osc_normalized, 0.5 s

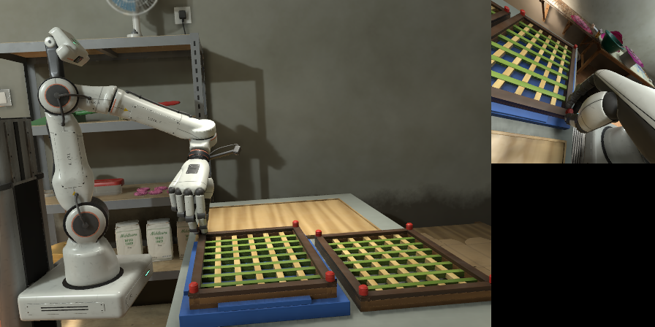R 396 -6 843, 0 -1 -100, -15 -99 1, 9, tips 21 51 177, 34 82 178, 9 80 178, -14 57 91, -30 56 82. Base. Camera 593 -1077 1171, -6 99 -14, 100 5 -6

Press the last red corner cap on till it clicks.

[0.003, 0.000, 0.024, 0.000, 0.000, 0.000, 1.00, 0.003, 0.017, -0.003, -0.001, -0.017, -0.006, -0.005, -0.018, -0.013, 0.002, 0.005, -0.037, 0.000, 0.013, -0.030, 0.000, 0.000, 0.000]
